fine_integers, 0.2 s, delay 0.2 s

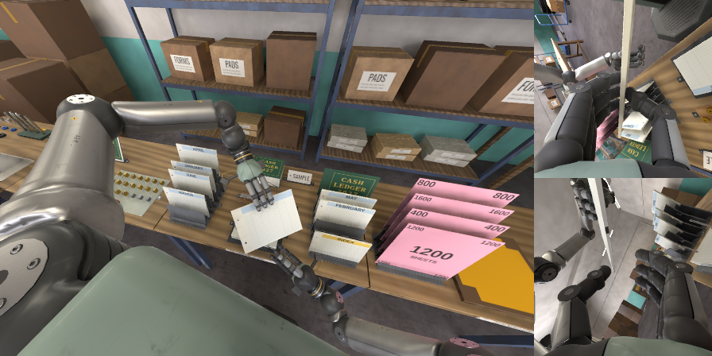R 332 82 190, 15 90 40, 42 31 -85, 36, tips 0 -27 145, 23 26 147, 0 26 147, -23 25 147. L 416 178 333, -42 -63 -65, 48 46 -75, 0, tips 0 10 144, 23 -8 146, 0 -8 146, -23 -7 146. Base. Camera 127 34 820, 60 27 -75, 41 -91 0
33234,8185,18966,-11623,-1137,-4728,3553,0,-2721,14518,2303,2599,14667,0,2601,14652,-2303,2549,14667,41598,17757,33336,-9633,-25269,12062,10,0,985,14367,2303,-807,14608,0,-794,14617,-2303,-746,14633,0,0,0

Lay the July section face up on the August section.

33152,8107,19161,-11451,-1252,-4719,3570,0,-2636,14435,2303,2669,14673,0,2675,14653,-2303,2540,14673,39640,19493,32144,-8527,-24785,12961,0,0,-816,13566,2303,794,13808,0,421,14041,-2303,1055,13732,-12,-5,1
